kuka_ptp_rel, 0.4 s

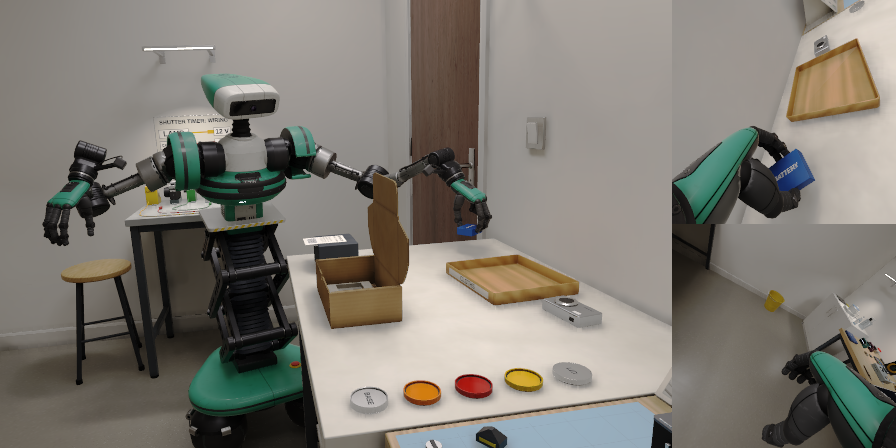R joints -10 66 47 119 51 -94 42, 429 -521 151, 0 0 -100, 78 -63 0, 75, tips 15 2 125, 21 92 126, 4 92 125, -12 93 122, -28 94 107. L joints 66 42 -18 62 33 -75 14, 676 498 83, -1 1 -100, -93 -37 0, 43, tips 15 -17 124, 23 -75 125, 6 -75 125, -10 -43 56, -22 -42 51. Torso joints 178. Base. Camera 1779 -425 407, -89 40 -21, 42 91 -4

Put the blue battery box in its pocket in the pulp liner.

R: PTP_REL {A1 -0.02, A2 0.03, A3 -0.10, A4 -0.04, A5 -0.03, A6 0.07, A7 0.04}
L: PTP_REL {A1 -5.43, A2 0.90, A3 -0.66, A4 15.98, A5 5.58, A6 -5.51, A7 0.86}
L: GRIP(28.1)
